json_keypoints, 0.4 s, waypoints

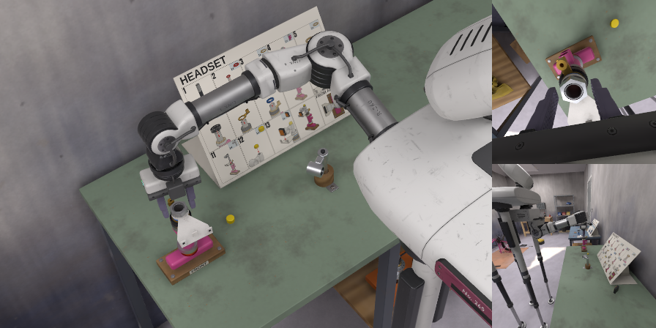R 645 321 196, 0 0 -100, -21 -98 0, 48. Base. Camera -290 649 1398, 59 -32 -75, -56 -83 -9
{"arm": {"points": [645.1, 321.5, 316.2, 652.1, 354.2, 196.0, 637.7, 287.7, 196.4]}, "base": [0.0, 0.0, 0.000]}

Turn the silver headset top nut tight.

{"arm": {"points": [645.1, 320.8, 316.1, 623.5, 347.1, 196.1, 666.7, 294.6, 196.1]}, "base": [0.1, 0.0, 0.000]}
